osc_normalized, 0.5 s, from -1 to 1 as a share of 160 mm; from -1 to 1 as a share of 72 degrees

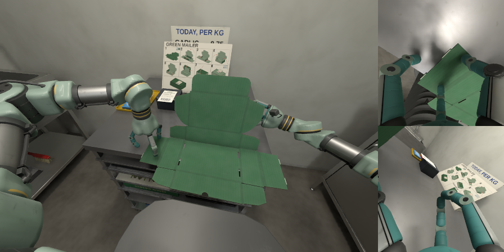R 655 -116 955, 43 90 0, 87 -42 25, 73, tips 0 -116 123, 7 4 146, -8 4 147. L 447 246 867, -1 0 -100, 95 -31 -1, 89, tips 0 53 147, 46 -26 147, -45 -26 147. Base. Head 11 41. Camera 106 16 1303, 73 15 -66, 20 -98 0

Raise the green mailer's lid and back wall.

[-0.052, -0.385, -0.065, -0.012, -0.125, 0.035, -0.02, 0.000, 0.000, 0.000, 0.000, 0.000, 0.000, 0.000, 0.000, 0.000, 0.002, -0.456, 0.178, -0.009, -0.001, 0.083, 0.24, 0.000, -0.087, -0.006, -0.084, 0.048, -0.006, 0.138, 0.079, -0.010, 0.000, 0.000, 0.000, 0.000, 0.000]
